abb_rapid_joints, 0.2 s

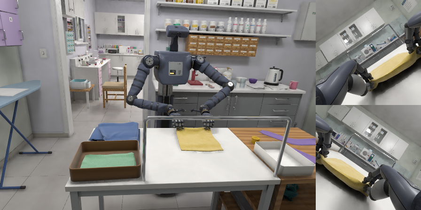R joints 14 29 -65 105 -58 -64 95, 505 -88 43, 70 1 -72, 72 -6 69, 0, tips 16 39 124, 28 51 125, 5 54 126, -12 50 120, -28 49 110. L joints 49 41 -103 102 -52 -57 122, 537 90 43, 65 -26 -72, -69 19 -69, 1, tips 16 -35 124, 22 -51 126, 5 -51 126, -12 -51 120, -27 -49 110. Torso joints 743. Base. Camera 1665 -623 614, -91 28 -31, 28 96 4
T_ROB_R: MoveAbsJ [13.8,29.2,-64.8,105.3,-57.8,-64.3,94.5], vmax, fine, tool0;
T_ROB_R: g_MoveTo 0.0;
T_ROB_R: Set_thumb [16.3,38.5,123.6];
T_ROB_R: Set_index [27.8,51.1,125.4];
T_ROB_R: Set_middle [4.6,53.5,126.0];
T_ROB_R: Set_ring [-12.1,50.0,119.7];
T_ROB_R: Set_little [-28.0,49.4,109.6];
T_ROB_L: MoveAbsJ [49.3,41.4,-103.1,102.0,-51.6,-56.6,121.5], vmax, fine, tool0;
T_ROB_L: g_MoveTo 1.1;
T_ROB_L: Set_thumb [15.8,-35.3,124.5];
T_ROB_L: Set_index [22.0,-51.2,125.8];
T_ROB_L: Set_middle [5.4,-51.5,125.6];
T_ROB_L: Set_ring [-11.7,-50.8,120.1];
T_ROB_L: Set_little [-27.4,-49.1,109.6];
Set_torso [743.1];
Set_base [0.0,0.0,0.0];

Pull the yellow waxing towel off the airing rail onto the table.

T_ROB_R: MoveAbsJ [12.6,28.9,-65.4,104.3,-60.3,-64.6,96.3], vmax, fine, tool0;
T_ROB_R: Set_thumb [18.7,67.6,109.7];
T_ROB_R: Set_index [20.0,36.2,118.6];
T_ROB_R: Set_middle [4.7,43.7,121.2];
T_ROB_R: Set_ring [-12.1,49.8,119.6];
T_ROB_R: Set_little [-27.8,50.1,109.5];
T_ROB_L: MoveAbsJ [47.9,41.3,-103.4,101.5,-53.7,-57.5,122.3], vmax, fine, tool0;
T_ROB_L: g_MoveTo 0.4;
T_ROB_L: Set_thumb [19.3,-67.0,109.8];
T_ROB_L: Set_index [19.4,-32.8,117.4];
T_ROB_L: Set_middle [5.1,-41.2,120.2];
T_ROB_L: Set_ring [-11.7,-50.7,120.0];
T_ROB_L: Set_little [-27.3,-49.1,109.6];
Set_base [-0.1,0.0,0.0];
